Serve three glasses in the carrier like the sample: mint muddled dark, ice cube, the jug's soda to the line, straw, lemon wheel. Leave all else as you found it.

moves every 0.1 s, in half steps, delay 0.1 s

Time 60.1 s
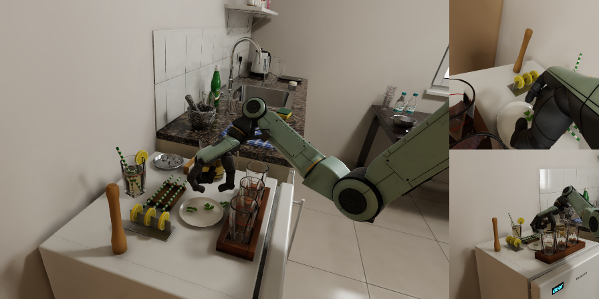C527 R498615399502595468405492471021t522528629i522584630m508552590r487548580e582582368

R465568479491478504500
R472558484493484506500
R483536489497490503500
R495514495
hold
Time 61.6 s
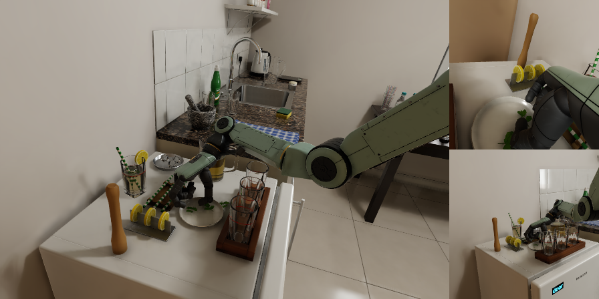C527 R486629402505592462411487457022t522528629i522585630m508552590r487548580e568571380

R500474500
R500470500
R502476498
R502486498
hold
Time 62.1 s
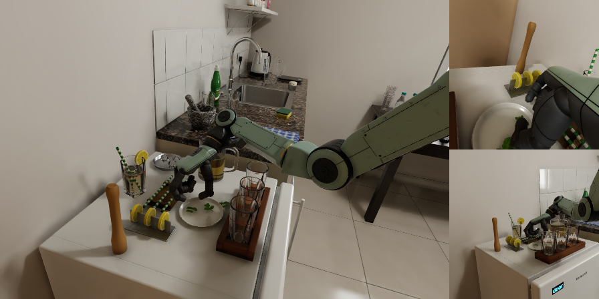C527 R486623402505593462411487457022t522528629i522585630m508552590r487548580e568572380

hold
hold
hold
Rt501497505i499504507
Rt501487515i497516516
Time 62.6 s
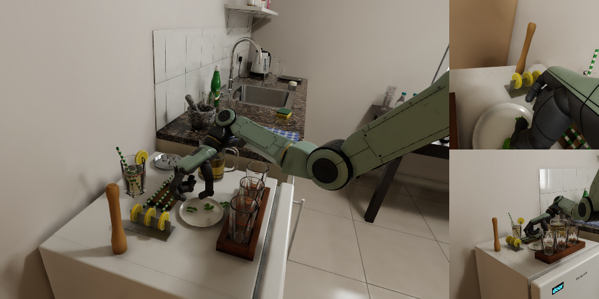C527 R486623402505592462411487457022t522528629i522585630m508552590r487548580e568572380

Rt502473520i497530518
Rt499466514i498533510
Rt498472504i500522502
Rt496485499i501510499
hold
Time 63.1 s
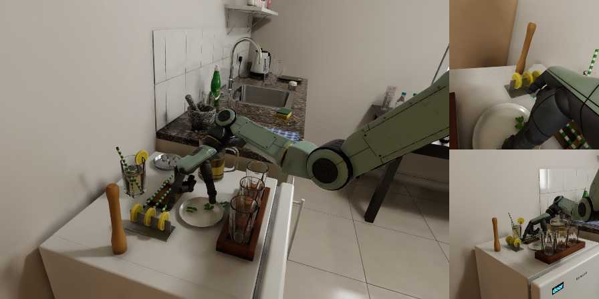C527 R486623402505592462411487457078t522491648i519624648m508552590r487548580e568572380

Rt498498500
Rt500499500
R500500502500502500500t500506501i500498501
R505498503506510499500t500509501i500495501
R511494504509520496500t500511501i500492502
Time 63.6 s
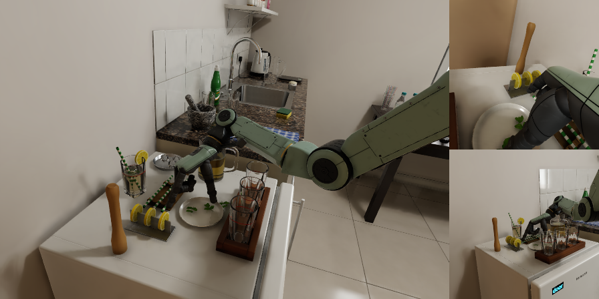C527 R486623403504593463410487458078t520491648i520624649m508552590r487548580e568572380

R517492502511526494500t500510500i500490501
R517492502511526494500t500511500i500490500
R515492503511524494500t500511500i500489500
R513492505511524494500t500511500i500490500
R513494505511524494500t500511500i500490500
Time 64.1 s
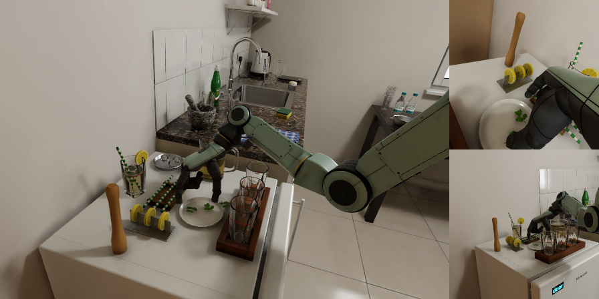C527 R490621404502596472402496480054t520507649i520608650m508552590r487548580e577579371

R515494505511524494500t500510500i500489500
R515496503511524494500t500509500i500489500
R513496503511524495500t500509500i500489500
R513496505511524495500t500509500i500489500
R513496505511524494500t500509500i500489500
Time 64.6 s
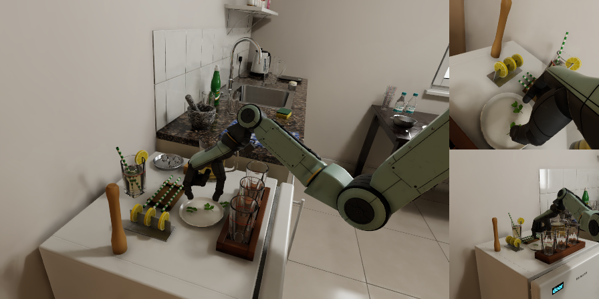C527 R494619406502598482400502503031t520522649i520592650m508552590r487548580e583584363

R513498503511524494500t500499500i500499500
R515498503511524494500t501507498i501491498m500500498r500500498
R515498505511524494500t500500499i500498500m499500500r500500499
R513498503511524494500t500504500i500496500r500500501
R513500503511524494500t499501501m500500501r500500501
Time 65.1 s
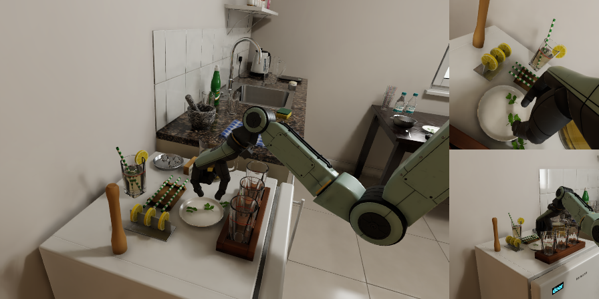C527 R498619407504599491404507527019t520529648i521582650m508552589r487548579e588587357

R513502503511524494500t500502501i500498500
R513502505513524493500t500506499i500492499m500500499r500500499
R513500505513524493500t501517495i502481495m500500497r500500497
R513502503511524494500t500501500i500501500m500500501r500501500
R511502504511524494500r500500501
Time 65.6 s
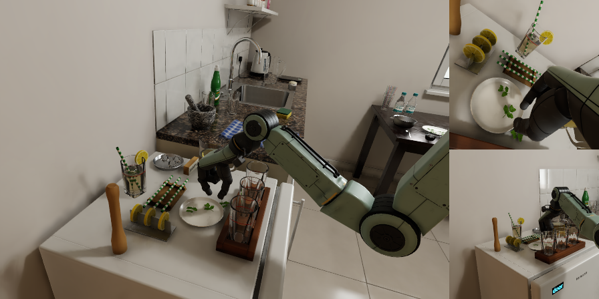C527 R502619409509600500414508550002t520539646i522570648m508552587r487548578e591588351

R511504506511524494500
R513506505511524494500t500496501i499504501
R513506505511524494500
R513504503511524494500t500499500
R513506503511524494500
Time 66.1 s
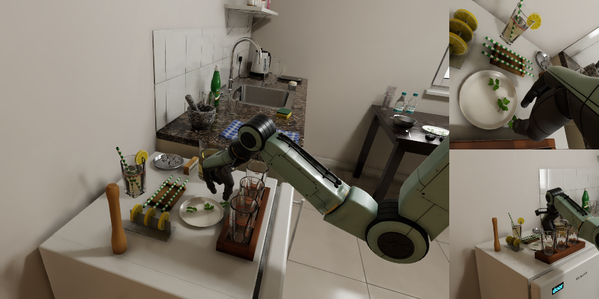C527 R506620411516598507428506569015t520532649i520581650m508552590r487548580e592589348

R513506505513526493500
R511506506513524493500
R511506506511524494500
R511508506511524494500
R511506504509522494500
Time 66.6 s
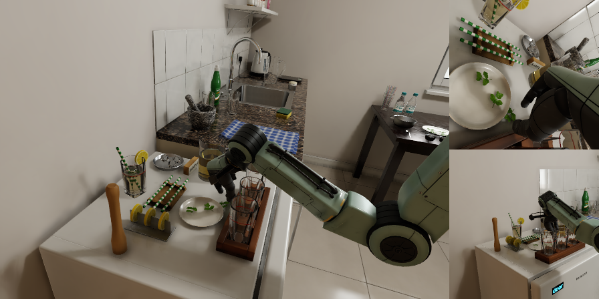C527 R510622413524596513447502585016t520532649i520581650m508552590r487548580e591589346

R507504503505512495500
hold
R500500500500500500500
hold
R500502498
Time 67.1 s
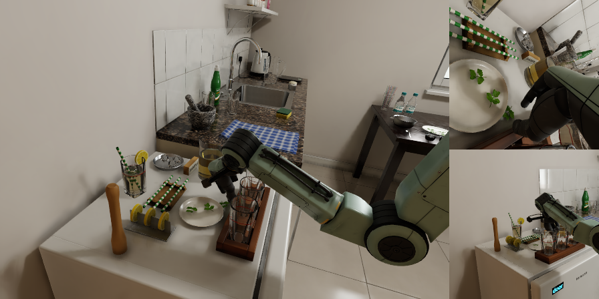C527 R511622413527595514454500589016t520532649i520581650m508552590r487548580e589589346

R493514497
R489528496500502500500
R491526496
R495518497
R498514498
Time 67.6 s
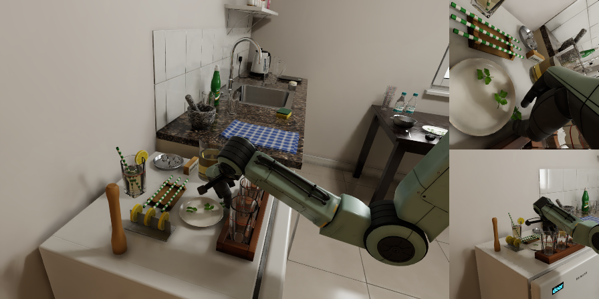C527 R510627412528595514455500589015t520532649i520581650m508552590r487548580e589589346

R500512500
R500508500
hold
hold
Rt500503500i500497500
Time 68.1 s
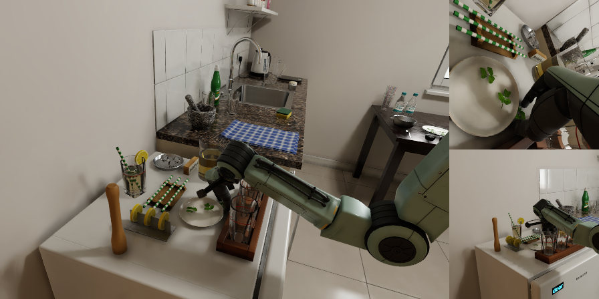C527 R509629412527595514455500589016t519532649i520581650m508552590r487548580e589589346

Rt500505500i501495500
hold
Rt500504500i501494500
Rt500500499i500498500m500500499
Rt500502499i500496499m500500497r500500498
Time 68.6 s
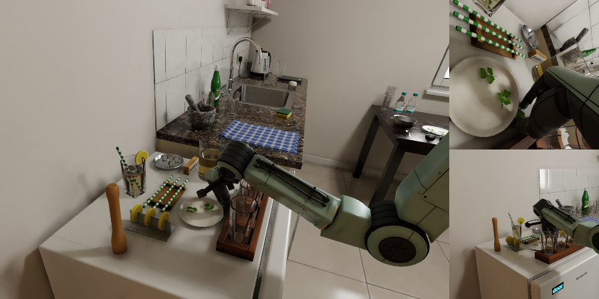C527 R509629412527595514455500589009t519536649i521577651m508552590r487548580e589589346

Ri500497499m500500496r500500497
Rt500504500i500496499m500500496r500500496
Rt500503500m500500497
Rm500500497r500501498
hold
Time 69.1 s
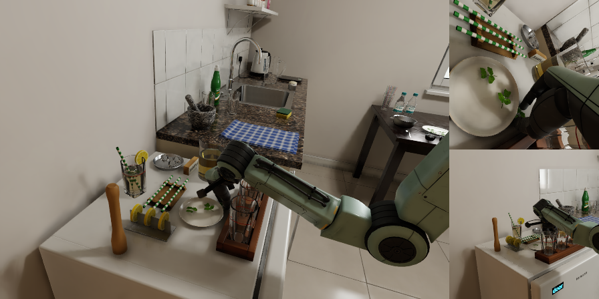C527 R509629412527595514455500589007t519537648i521574650m508552585r487548576e589589346

Rr500501499
R499502506500494500500
R496502517500484500500
R491502524500476500500
R490502527500474500500
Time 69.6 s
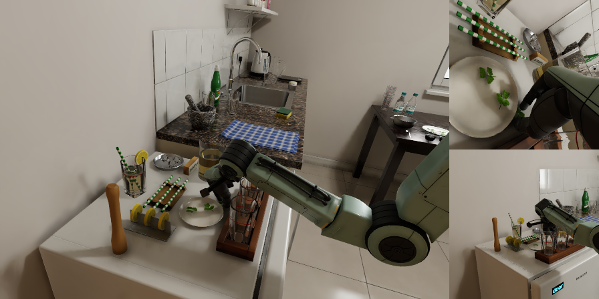C527 R509629415526595516448500585006t519537648i521573650m508552584r487550575e590589346

R490502527500474500500
R489502525500472500500
R489502523500472500500
R487502523500472502500
R484502522502470502500
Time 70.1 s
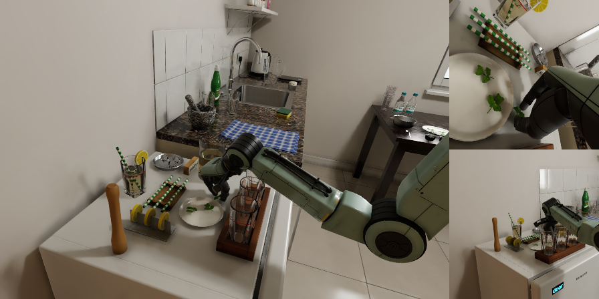C527 R505629422522595522428501569006t519537648i521573650m508552584r487550575e590589348

R482502522502470500500
R482502520500470500500
R480502521500470502500
R480502519500470502500
R481502516500472500500
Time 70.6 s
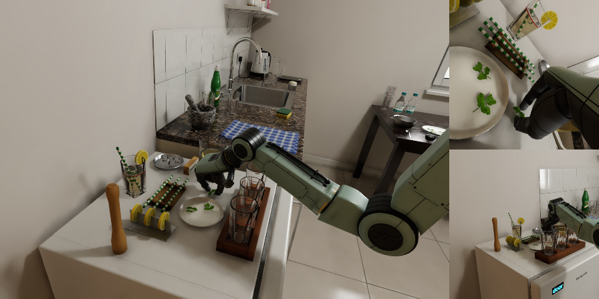C527 R500629427514595528411500546006t519537648i521573650m508552584r487550575e589588351

R487502513500480500500
R493502506
hold
hold
R500502500i500498500
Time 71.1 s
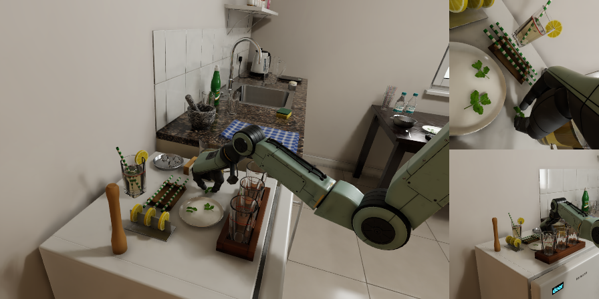C527 R497629430511595530406500535006t519537648i521573650m508552584r487550575e588587354

Rt501501500i500501500m500500501r500499501
Rt501497500i500504500m500500503r500499503
Rt501494500i499507500r500499505
Ri499507500m500500503
R500500500500498500500t501495500i499505500m500500503
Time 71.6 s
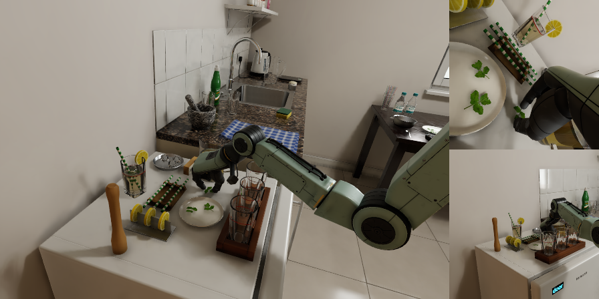C527 R497629430511595529406500535012t519534648i521577650m508552586r487548578e588587354

Rt500498500i499504500
R500496500m500500502
R500488498498502500500i500500501
R499480496498506502500t500501500i500499500
R496476493498512502500i500499500
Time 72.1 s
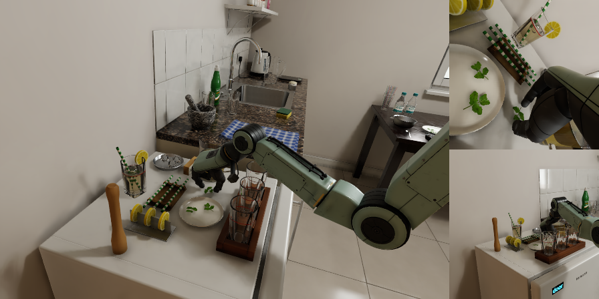C527 R497627429511595529406500535017t520531648i520582650m508552589r487548580e588587354

R492482483497524505500
R489490476495538507500
R488496472496544509500
R487496470496544509500
R489498470494542510500
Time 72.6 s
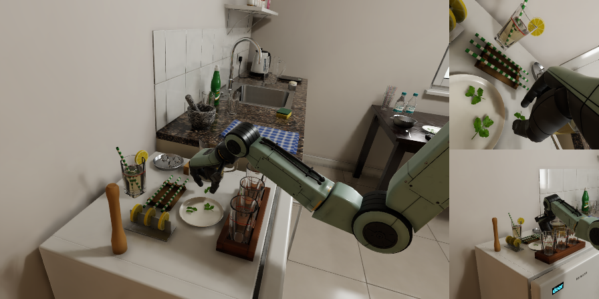C527 R495624423512597522422496562016t520532648i520581650m508552589r487548580e586587352

R488498472494542510500
R488496472494544510500
R488496472494544510500
R488496472494544510500
R490496472493544508500
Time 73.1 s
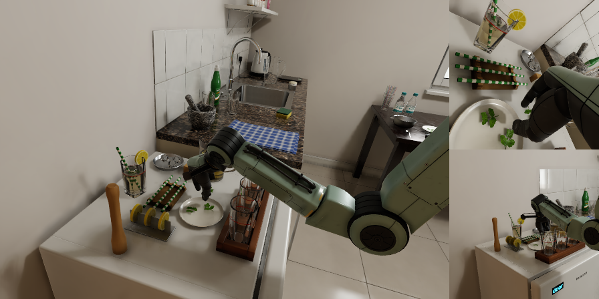C527 R492623415510599512454494589016t520532648i520581650m508552589r487548580e582586350

R490496472493542508500
R488496472494542510500
R490498472494544510500
R490498474495542507500
R490498474495538507500
